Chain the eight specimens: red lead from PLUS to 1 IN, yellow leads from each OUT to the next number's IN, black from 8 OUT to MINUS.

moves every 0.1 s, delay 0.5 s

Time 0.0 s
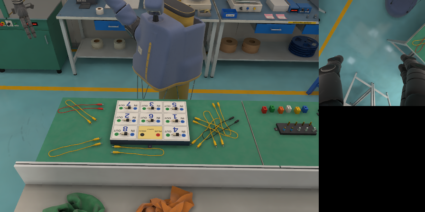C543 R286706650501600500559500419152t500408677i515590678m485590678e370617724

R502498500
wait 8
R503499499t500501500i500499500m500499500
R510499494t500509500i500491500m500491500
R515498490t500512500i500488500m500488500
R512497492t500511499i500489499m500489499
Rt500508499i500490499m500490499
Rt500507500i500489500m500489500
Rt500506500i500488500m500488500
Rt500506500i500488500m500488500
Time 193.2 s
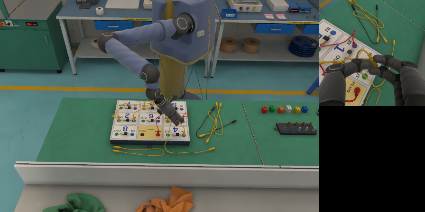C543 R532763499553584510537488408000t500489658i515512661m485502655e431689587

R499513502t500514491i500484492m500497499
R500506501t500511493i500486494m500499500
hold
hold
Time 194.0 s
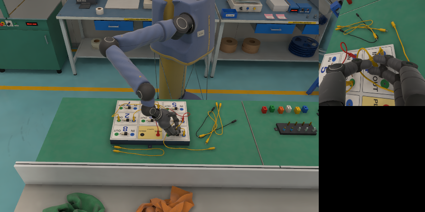C543 R533777501562575522494533406000t500489659i515512661m485502656e433695584

R494499499t500509494i500487494m500501500
R488499497t500506496i500490496m500503502
R483500494
R480501493
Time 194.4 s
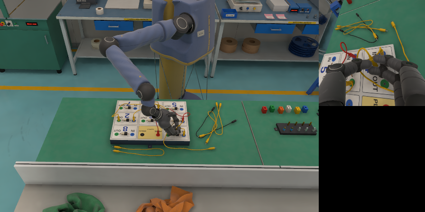C543 R533777501562575522494533406000t500489659i515512661m485502656e433695584

R484504496
R490507499t500507495m500501501
R496505501
Rm500502501
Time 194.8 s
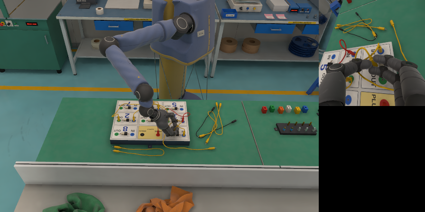C543 R529778499562575522494532406000t500489660i515512662m485503657e433694584

hold
hold
hold
R500500502
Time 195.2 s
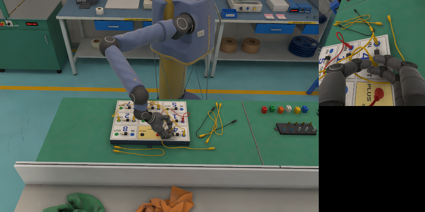C543 R523781497562575522494533406000t500488660i515512662m485503657e433694584

R499503502
R498503502
R498502501
R498500501
R498499501
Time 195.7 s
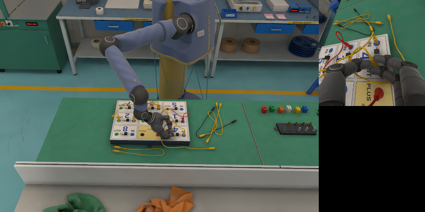C543 R523781497562575522494533406000t500488660i515512662m485503657e433694584

R496498500i500489495m500501501
R495498500t500508495m500500501
R495498500t500509494m500499500
R495497500i500488494
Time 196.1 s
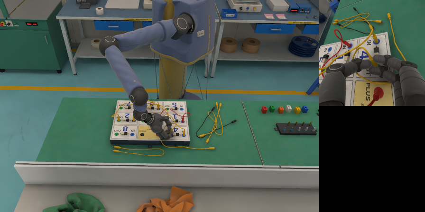C543 R522783497562575522494532406000t500488660i515512662m485503657e433694584

R494497499
R493498499
R494498500
R494498500
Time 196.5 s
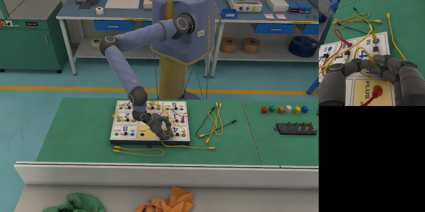C543 R521782497562575522494532406000t500488660i515512662m485504657e433694584

hold
hold
hold
R499499502499500503500t500514491i500483490m500496498e503506496
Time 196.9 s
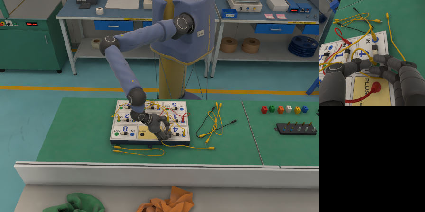C543 R519782496562575522494532406000t500488660i515512663m485503657e433694584

R499500502499500504500t500520485i500478486m500491494e504506495
R499501502499500505500t500521484i500476484m500491493e504504495
R499503502498500506500t500521484m500492494
R499504502498500506500m500493495
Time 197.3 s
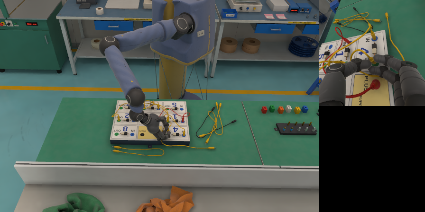C543 R518781495562575522494532406000t500488660i515513663m485503657e433694584

R499505502499500505500
R499507502
R499508502
R499509502
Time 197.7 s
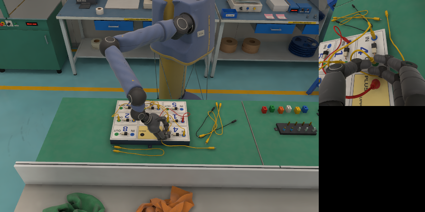C543 R518782495559578521493531405000t500488660i515513663m485501656e433694584

R500508502
Ri500477486
hold
hold
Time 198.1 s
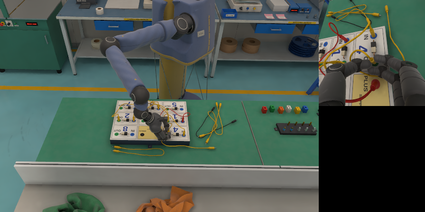C543 R518783495555581520492529405000t500489659i515513663m485500656e434695583

R500502502t500511493i500487494m500496498
R500498502t500501500i500499500m500499500
R500497502t500498500i500501500m500502500
R500496502t500497500i500503500m500503500
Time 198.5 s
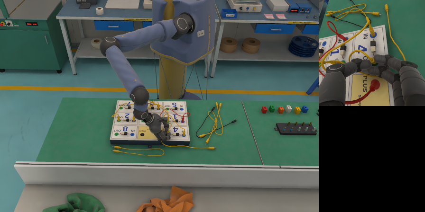C543 R518784495555581519492528405000t500489659i515513663m485500656e434695583

R501496502t500496500i500504500m500504500
Rt500492500i500506499m500512502
Rt500488500i500508498m500517503
Rt500493499i500505498m500515503
Rt500498499i500502498m500510502
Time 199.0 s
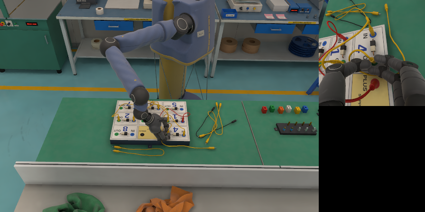C543 R518784495554582520491529405000t500487660i515514663m485501656e434695583

hold
Rm500503501
R499497501m500503501
R494489500
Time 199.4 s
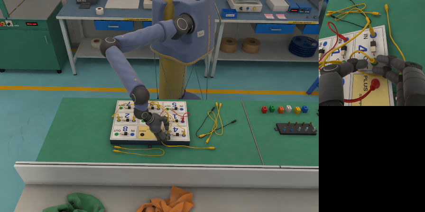C543 R518784495554582520491529405018t500477660i515521662m485514658e434695583

R490478498499500500500e503494498
R490462498498498500500m500499500
R494450499496495499500m500499500
R507457498491488498500e507497493
